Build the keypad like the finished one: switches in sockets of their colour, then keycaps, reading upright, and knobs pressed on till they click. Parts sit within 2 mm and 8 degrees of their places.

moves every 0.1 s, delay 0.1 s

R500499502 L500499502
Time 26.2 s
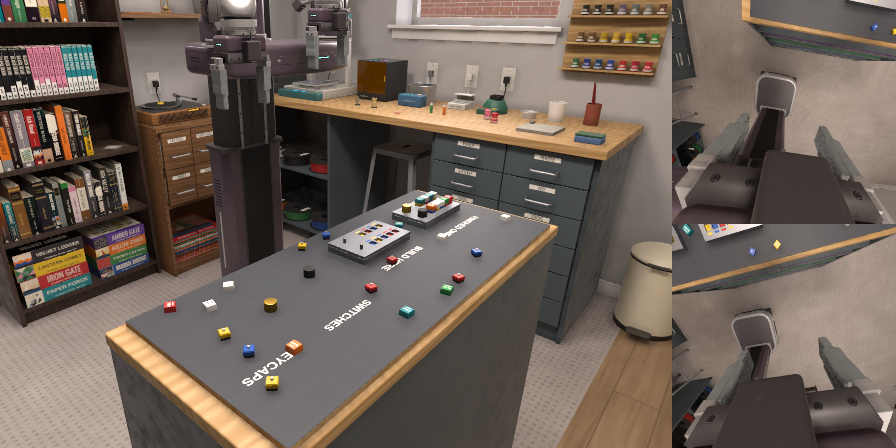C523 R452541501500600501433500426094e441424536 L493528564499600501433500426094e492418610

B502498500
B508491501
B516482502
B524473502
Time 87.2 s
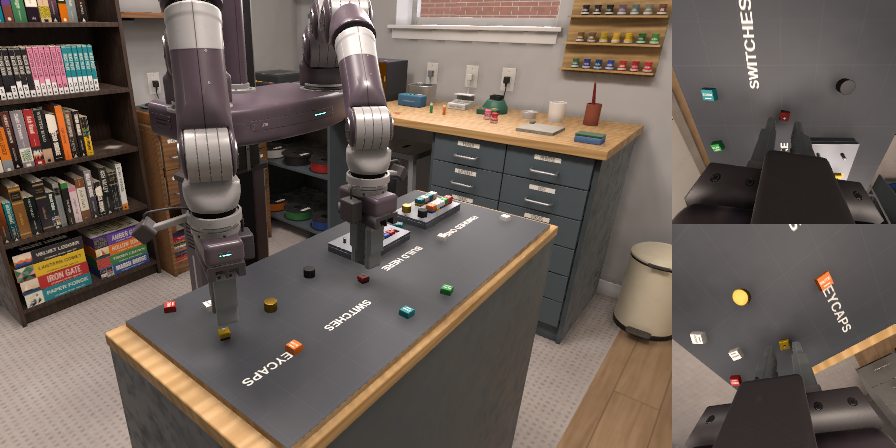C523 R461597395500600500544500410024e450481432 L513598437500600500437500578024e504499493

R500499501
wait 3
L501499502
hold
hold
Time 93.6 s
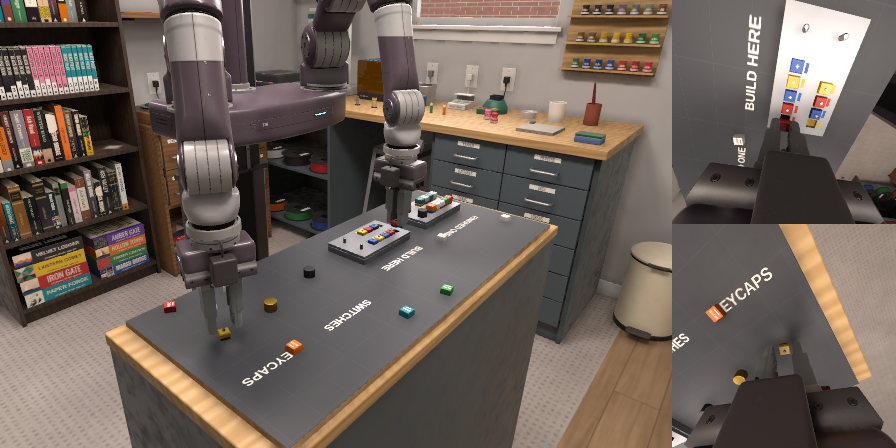C523 R461602394500600500411500454024e450486430 L531599481500600501423499564014e518478509

R500507501 L500507501
L500505501
L500504501
L500504501
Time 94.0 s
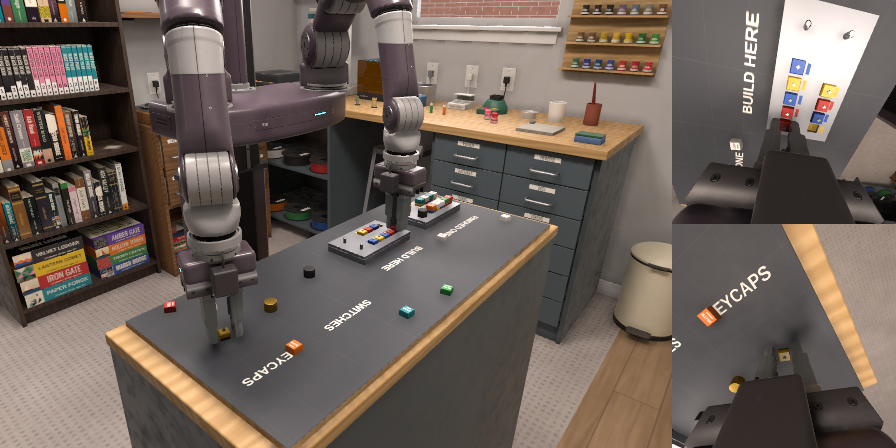C523 R461604394500600500411500454024e450487429 L531601481500600500423500564014e519480508

L500502501
hold
hold
L500499501
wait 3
R500499501500500500476 L500499501500500500513
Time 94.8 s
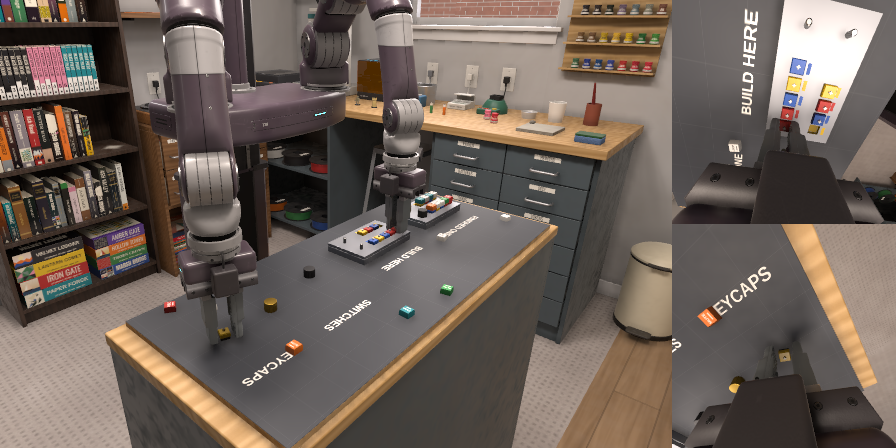C523 R461604394500600500411500454024e450487429 L531601481500600500423500564014e519480508

hold
hold
hold
R500496502 L500497502
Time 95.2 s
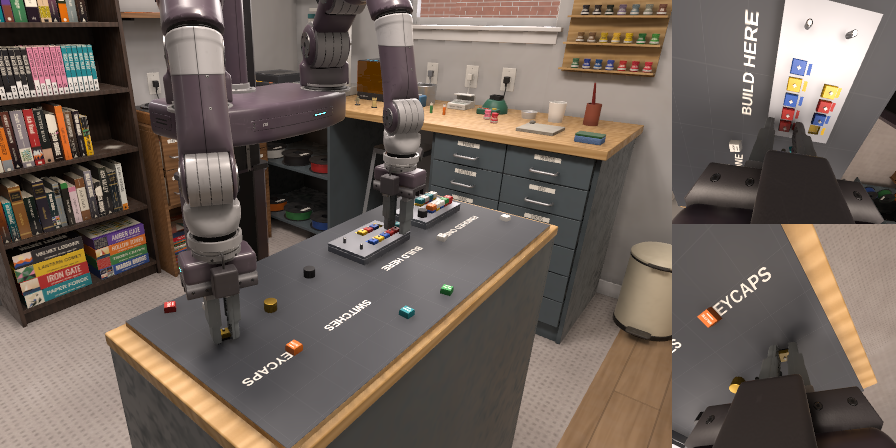C523 R461604393500600500411500454014e450487429 L531601481500600500423500564027e519480508

R500491502 L500493502
R501485504500499500500 L501487502
R504479509500496500500 L504480503
R511477518500490500500 L509478505500499500500
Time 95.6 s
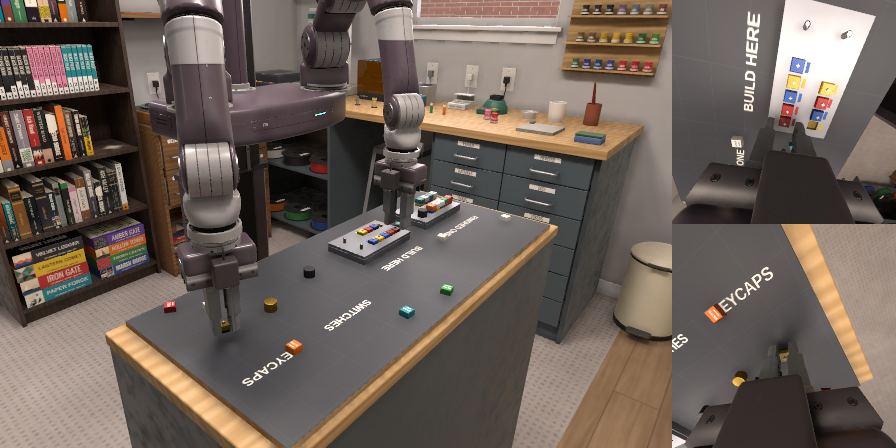C523 R462599395500600500412500452014e450482431 L532597481500600500423500564027e518476510

R520483531500482500500 L515483508500498500500
R528490543500475500500 L522490510500497500500
R535495552501470500500 L528495512500497500500
R539498558501466500500 L532498514500496500500
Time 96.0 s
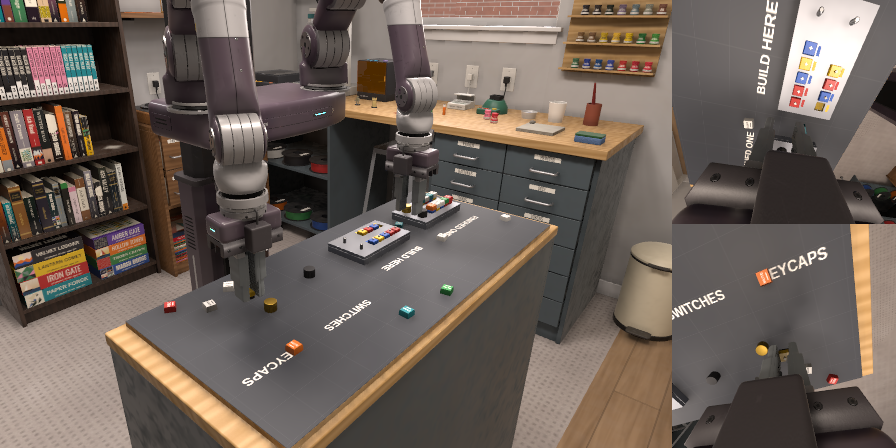C523 R472594411500600499433499426014e458474440 L540592485500600500421500561027e523473515

R540499560501465500500 L532499514500496499500
R540500562501464500500 L532500514500496499500
R540499561501464499500 L531499515500497499500
R541499561501464499500 L531499515500497500500
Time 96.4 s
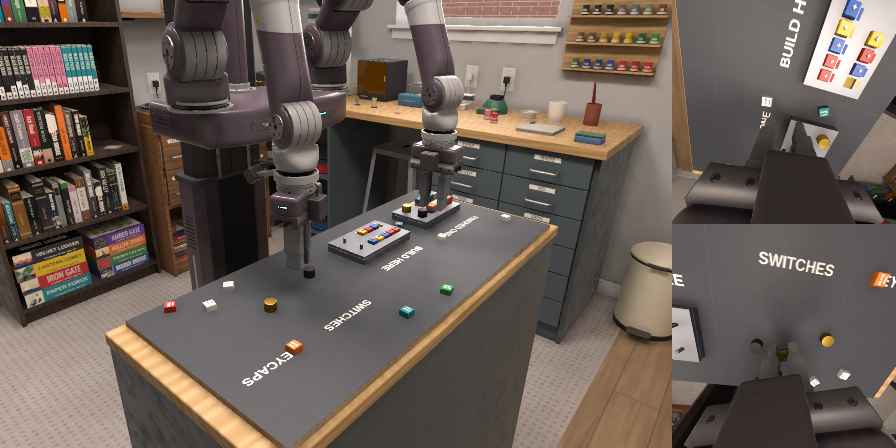C523 R488594435499600499478499403014e471471454 L553592490500600500418500557027e531474519

R541499561501464499500 L530499513500497500500
R541500562501464500500 L528500512500496499500
R540500562501464500500 L524499510500497499500
R539500560501464499500 L517499508
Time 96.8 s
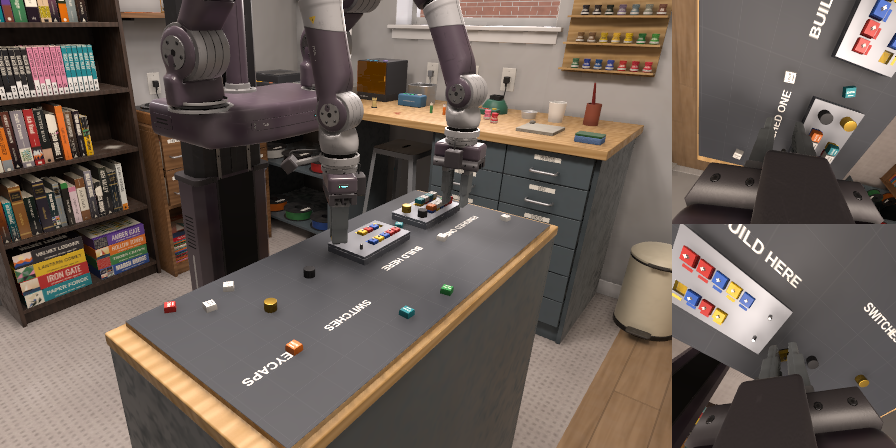C523 R505594460499600499528499404014e484471471 L565592495500600499415500553027e538475523

R538500558501466499500 L510499505500499500500
R535500554501469499500 L505499503
R530500546501473499500
R523500534501479499500 L500499501
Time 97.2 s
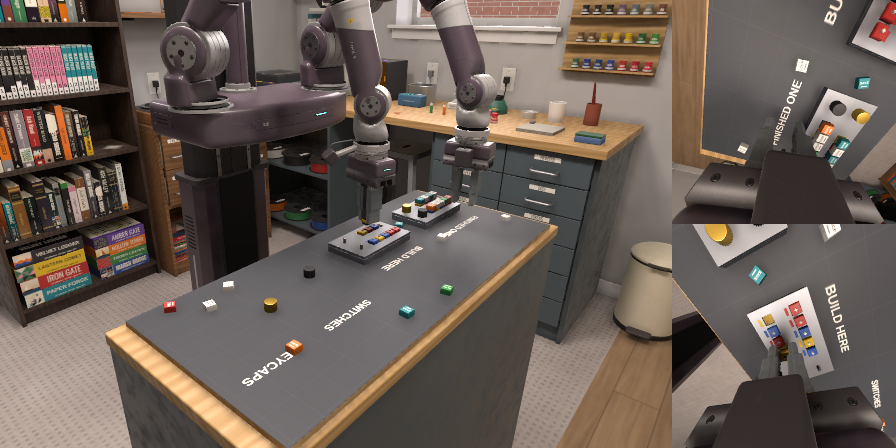C523 R519594482500600499567499426014e491473487 L568592497499600499415500552027e540476524

R514501522501487500500 L499499500
R508500513501493500500
hold
R500500501500499499500
